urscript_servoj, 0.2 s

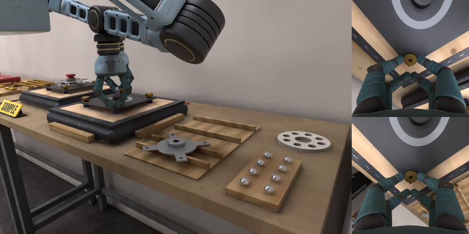R joints 39 44 -74 138 50 -101 123, 266 -110 85, 0 0 -100, 78 -62 0, 22, tips 19 -18 130, 19 20 131, -19 7 127, -19 -7 127. L joints 89 25 -111 99 -94 70 -141, 434 61 85, 0 1 -100, -81 59 0, 22, tips 19 19 130, 19 -19 131, -19 -7 127, -19 8 127. Torso joints 741. Base. Camera -182 -669 255, 76 58 -30, 60 -80 -3
servoj([0.6883, 0.7710, -1.2863, 2.4090, 0.8804, -1.7610, 2.1481]) # right
rq_move(204) # right
set_thumb([0.019, -0.018, 0.130]) # right
set_index([0.019, 0.020, 0.131]) # right
set_middle([-0.019, 0.007, 0.127]) # right
set_ring([-0.019, -0.007, 0.127]) # right
servoj([1.5580, 0.4321, -1.9321, 1.7235, -1.6474, 1.2136, -2.4599]) # left
rq_move(205) # left
set_thumb([0.019, 0.019, 0.130]) # left
set_index([0.019, -0.019, 0.131]) # left
set_middle([-0.019, -0.007, 0.127]) # left
set_ring([-0.019, 0.008, 0.127]) # left
set_torso([0.741])
set_base([0.000, 0.000, 0.0000])

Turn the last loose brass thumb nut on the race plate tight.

servoj([0.8024, 0.8009, -1.3652, 2.3863, 0.9414, -1.6902, 1.5674]) # right
rq_move(181) # right
set_thumb([0.019, -0.026, 0.131]) # right
set_index([0.019, 0.025, 0.131]) # right
set_middle([-0.019, 0.019, 0.130]) # right
set_ring([-0.019, -0.019, 0.130]) # right
servoj([1.5464, 0.4589, -1.9214, 1.7661, -1.6688, 1.2263, -1.8899]) # left
rq_move(180) # left
set_thumb([0.019, 0.026, 0.130]) # left
set_index([0.019, -0.025, 0.130]) # left
set_middle([-0.019, -0.020, 0.129]) # left
set_ring([-0.019, 0.020, 0.129]) # left
set_torso([0.742])
set_base([0.000, 0.000, -0.0001])
